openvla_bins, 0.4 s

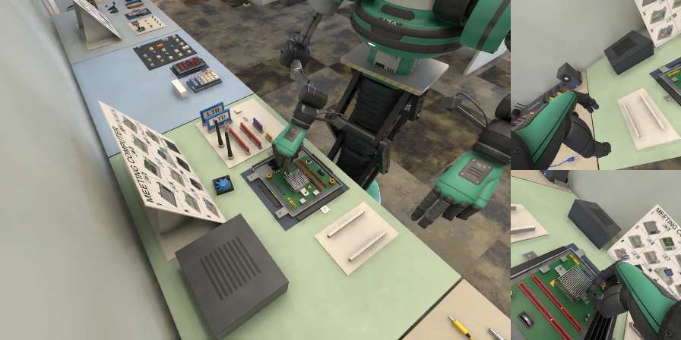R 105 -10 826, 0 66 75, -67 56 -49, 0, tips 5 36 123, 21 58 125, 7 44 70, -10 40 62, -21 40 56. L 362 75 542, 4 61 79, 73 -56 39, 68, tips 15 -5 125, 23 -88 126, 6 -89 126, -10 -40 66, -21 -39 59. Base. Camera 703, -5 -61 -79

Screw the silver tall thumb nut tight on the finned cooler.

128 128 128 128 128 128 0 128 127 127 127 129 128 128 128 128 128 128 128 128 128 128 128 128 128 128 128 128 181 128 128 128 128 128 128 128 128 128 128 128 128 128 128 128 128 128 128
